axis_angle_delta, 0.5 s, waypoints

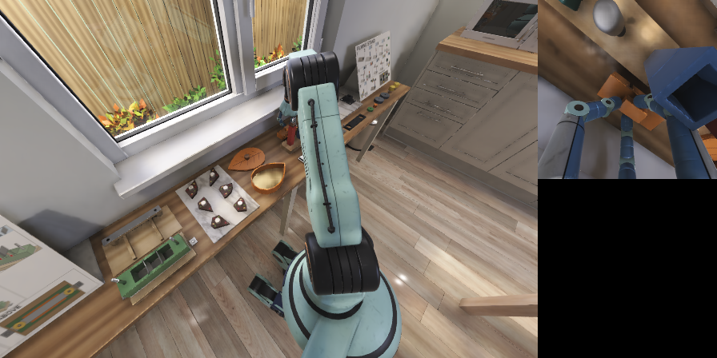R 387 -513 62, 5 -12 -99, 4 99 -12, 21, tips 0 -18 145, 17 9 146, -16 9 145. Base. Camera 27 151 628, 35 -48 -81, -81 -59 0

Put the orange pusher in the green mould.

position: 0.1 2.5 17.1; rotation: 0.81 0.59 -0.01 0.1; gripper: 0.6; thumb: 0.0 0.5 -0.3; index: -1.2 -0.5 -0.6; middle: 1.1 -0.3 -0.4
base: 0.0 0.0 0.0
